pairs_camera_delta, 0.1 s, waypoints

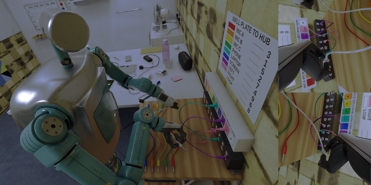R 184 236 703, 44 90 -3, 83 -39 41, 2, tips 18 35 106, 19 58 108, 6 45 63. L 198 70 918, 56 25 79, -66 -43 61, 3, tips 18 -33 106, 19 -57 108, 6 -45 63. Base. Camera 778, -15 -78 -60

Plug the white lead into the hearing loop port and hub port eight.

R: position x=+22 y=-41 z=-52 rotation rx=-3.4 ry=-16.3 rz=-10.8 grip=-2 thumb thumb_x=+0 thumb_y=+7 thumb_z=-3 index index_x=+1 index_y=-7 index_z=-4 middle middle_x=+0 middle_y=-1 middle_z=+0 | L: position x=+10 y=+29 z=-99 rotation rx=+4.5 ry=+17.1 rz=+14.8 grip=-3 thumb thumb_x=+0 thumb_y=-3 thumb_z=-2 index index_x=+1 index_y=+7 index_z=-4 middle middle_x=+0 middle_y=+0 middle_z=-1 | base forward=+1 left=+0 turn_left=+0.0
